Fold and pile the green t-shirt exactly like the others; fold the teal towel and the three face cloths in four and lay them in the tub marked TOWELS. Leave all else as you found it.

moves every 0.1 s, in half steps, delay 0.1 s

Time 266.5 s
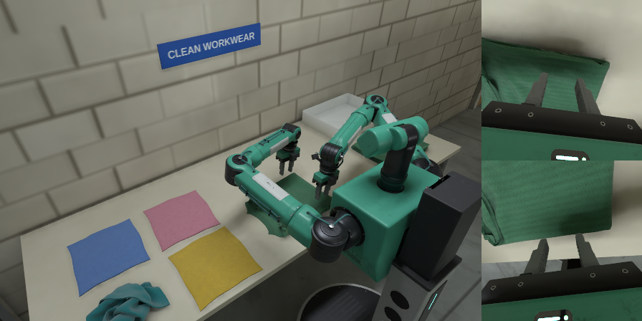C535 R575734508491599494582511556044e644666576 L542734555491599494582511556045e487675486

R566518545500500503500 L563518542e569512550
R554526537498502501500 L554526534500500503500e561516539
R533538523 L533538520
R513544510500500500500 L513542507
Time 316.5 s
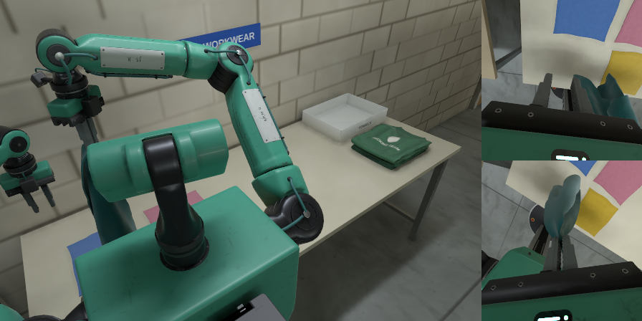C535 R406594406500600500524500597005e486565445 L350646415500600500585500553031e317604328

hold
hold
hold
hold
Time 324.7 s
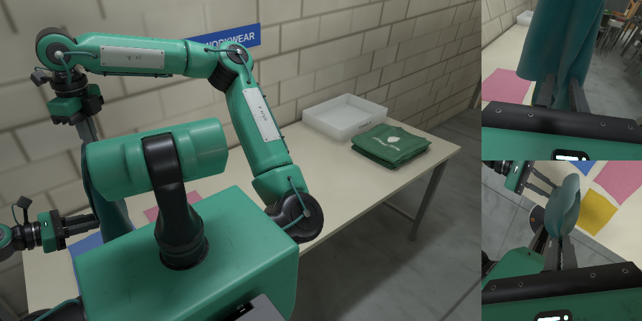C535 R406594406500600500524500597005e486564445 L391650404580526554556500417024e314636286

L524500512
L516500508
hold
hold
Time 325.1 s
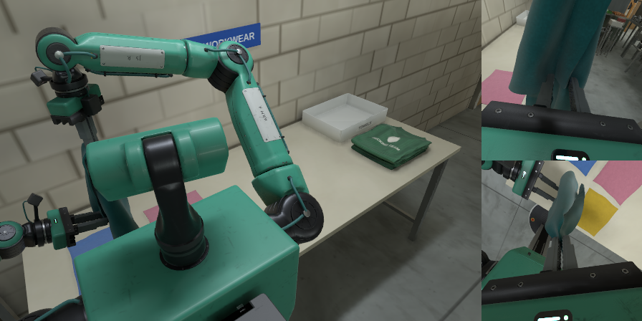C535 R406594406500600500524500597005e486564445 L395651407580526554556500417024e313637291

L503498498
hold
hold
hold
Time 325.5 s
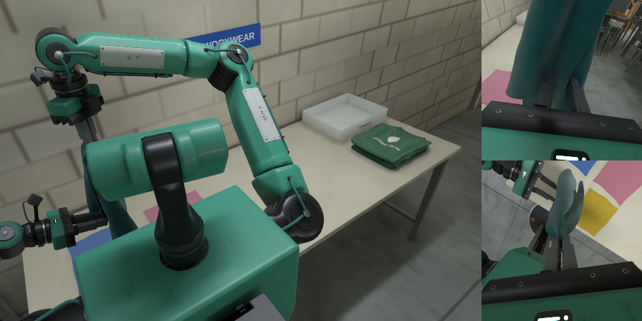C535 R406593406500600500524500597005e486564445 L394651406580526554556500417024e314637291

hold
hold
hold
hold
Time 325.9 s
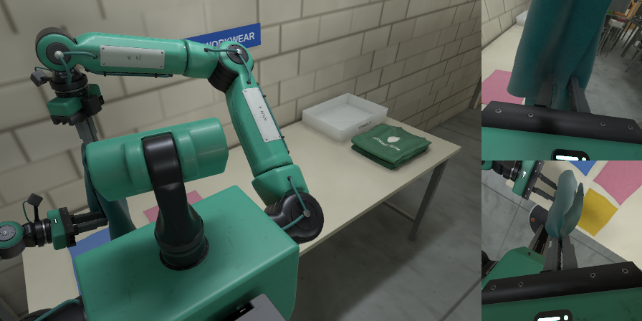C535 R406593406500600500524500597005e486564445 L394651406580526554556500417024e314637291

hold
hold
hold
hold
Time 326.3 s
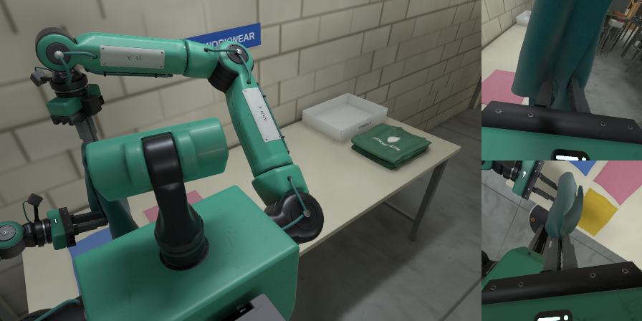C535 R406593406500600500524500597005e486564445 L394651406580526554556500417024e314637291

hold
hold
L484500489502500499516
L466504479
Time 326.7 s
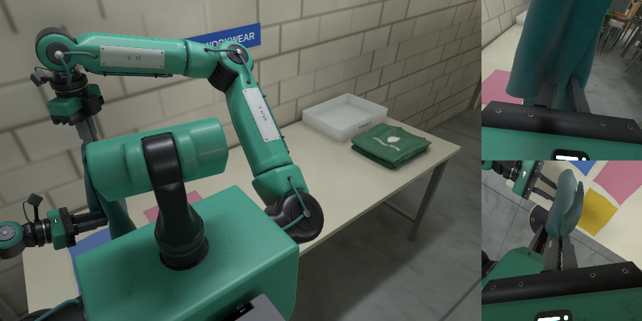C535 R406594406500600500524500597005e486564445 L394651406580526554556500417025e314637291

L452508471e508492451
L445510469
L440518471500502500500
L439528477498506501500
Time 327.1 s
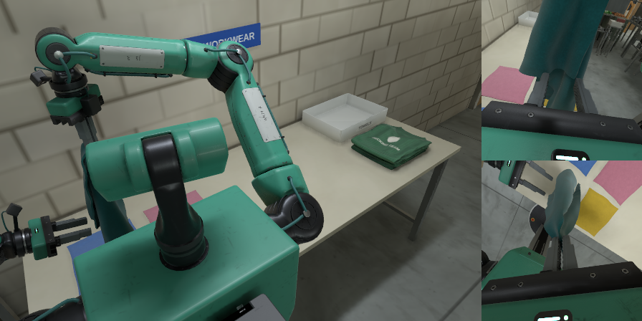C535 R406593406500600500524500597005e486564445 L381654400580525554556500417040e316636279

L445540487498512501500
L453552501500516500500
L464558513500518500500
L472560519500520500500
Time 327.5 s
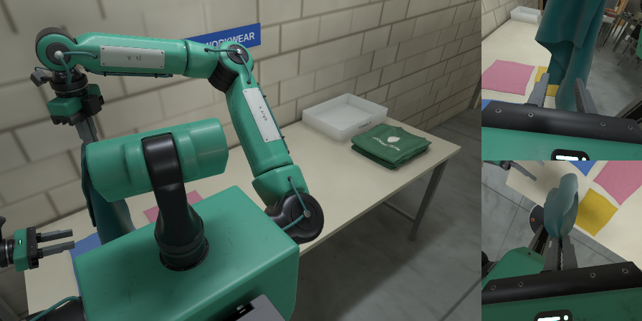C535 R406594406500600500524500597005e486564445 L370665399586525545547500412040e316640282

L478558520500520500500e491528560
L482556519498518501500
L485552519500516503500
L486548518501516502500e502542552
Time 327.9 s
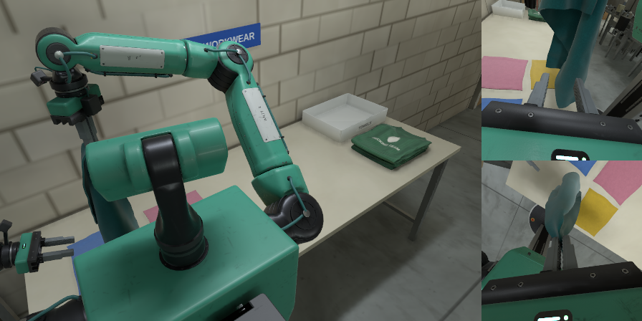C535 R406594406500600500524500597005e486564445 L365676403591525534535499406040e315644291

L487540515500514500500e506544546
L490532513498510501500e503528540
L496518508498506501500
L501504502
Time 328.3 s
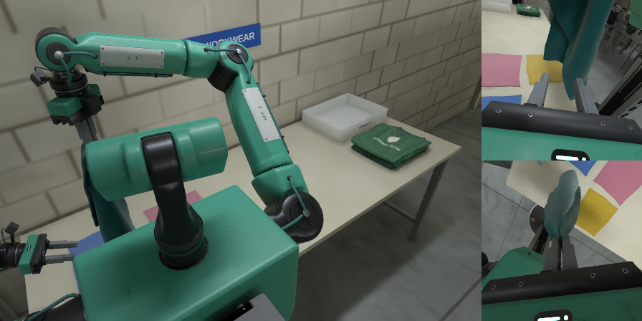C535 R406594406500600500524500597005e486564445 L362684407593526525526499403040e315652300

hold
hold
hold
hold
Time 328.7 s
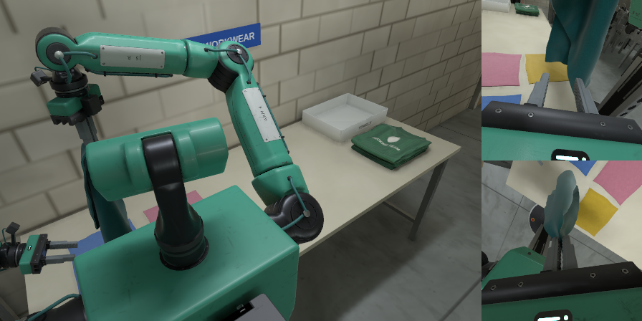C535 R406593406500600500524500597005e486564445 L362684407593526525526499403040e315652301

hold
hold
hold
hold
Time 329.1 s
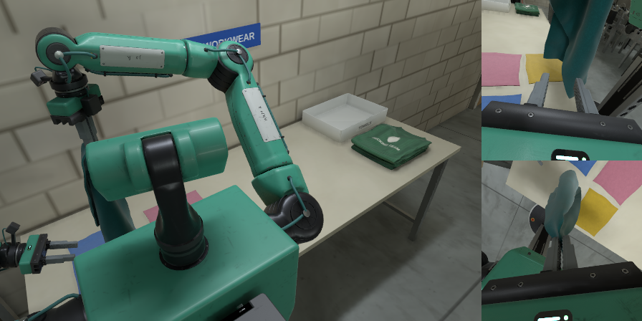C535 R406594406500600500524500597005e486564445 L362684407593526525526499403040e315652301

hold
hold
hold
hold
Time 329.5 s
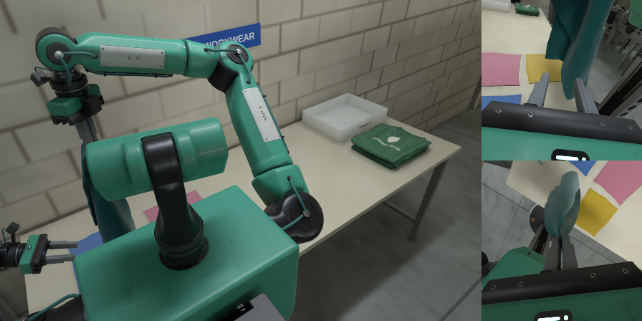C535 R406593406500600500524500597005e486564445 L362684407593526525526499403040e315652301

hold
hold
hold
hold
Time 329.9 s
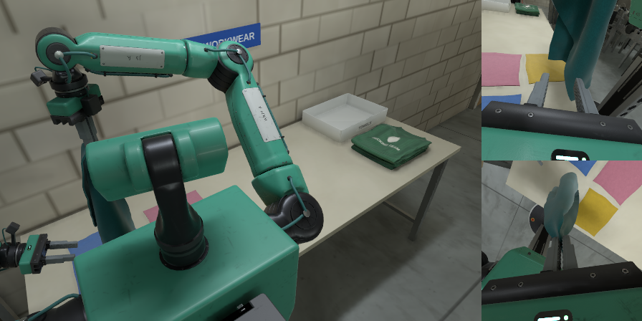C535 R406593406500600500524500597005e486564445 L362684407593526525526499403040e315652301

hold
hold
hold
hold
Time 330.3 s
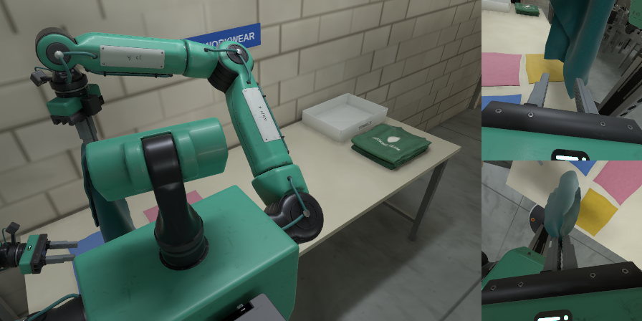C535 R406593406500600500524500597005e486564445 L362684407593526525526499403040e315652301

hold
hold
hold
hold
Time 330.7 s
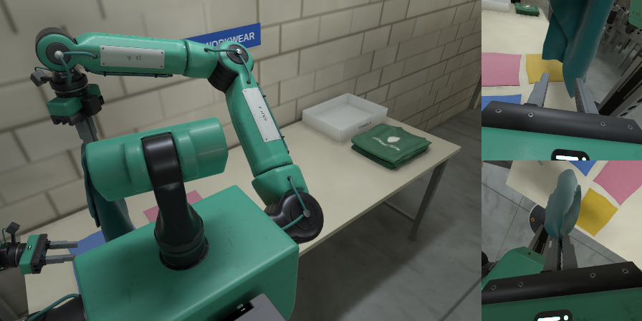C535 R406593406500600500524500597005e486564445 L362684407593526525526499403040e315652301

hold
hold
hold
hold
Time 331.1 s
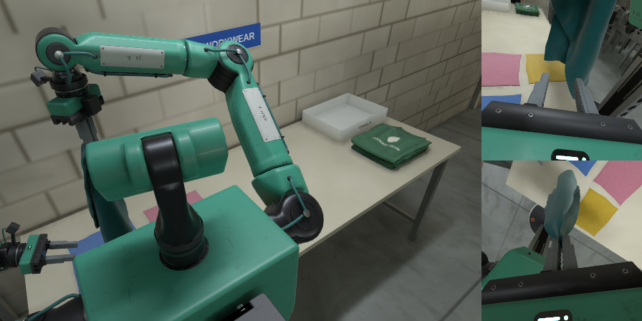C535 R406593406500600500524500597005e486564445 L362684407593526525526499403040e315652301

hold
hold
hold
hold
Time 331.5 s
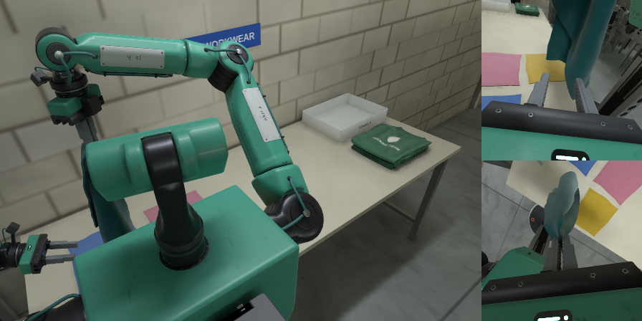C535 R406593406500600500524500597005e486564445 L362684407593526525526499403040e315652301

hold
hold
hold
hold
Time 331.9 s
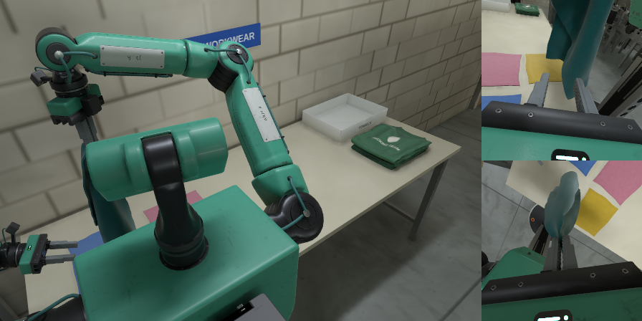C535 R406593406500600500524500597005e486564445 L362684407593526525526499403040e315652301

hold
hold
hold
hold
